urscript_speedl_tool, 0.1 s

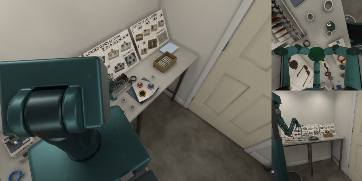R -160 808 516, -2 100 0, -20 -1 -98, 43, tips 0 -30 137, 26 15 136, -25 15 136. Base. Camera 965, 2 82 57, 100 -2 0

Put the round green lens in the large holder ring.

speedl(in_tool([0.186, -0.152, -0.002, 0.03, 0.00, 0.49]), a=5)
rq_move(206)
set_thumb([0.000, 0.000, 0.000])
set_index([0.000, 0.000, 0.000])
set_middle([0.000, 0.000, 0.000])
set_base([0.000, 0.000, 0.00])
